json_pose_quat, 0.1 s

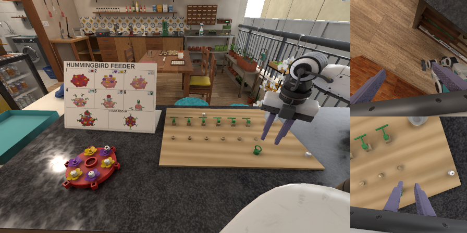R 223 -574 73, 4 -9 -100, -95 -31 -1, 32. L 352 408 278, 0 0 -100, 0 -100 0, 128. Base. Head -40 34. Camera 137 -57 438, 63 -53 -56, -65 -76 0
{"right": {"position": [0.223, -0.574, 0.073], "rotation": [0.025, 0.807, -0.588, 0.041], "gripper": 0.032}, "left": {"position": [0.352, 0.408, 0.278], "rotation": [0.000, 1.000, 0.001, 0.001], "gripper": 0.128}, "base": [0.000, 0.000, 0.000], "head": [-0.702, 0.598]}

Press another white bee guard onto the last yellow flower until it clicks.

{"right": {"position": [0.176, -0.614, 0.072], "rotation": [0.029, 0.807, -0.588, 0.041]}, "head": [-0.700, 0.599]}
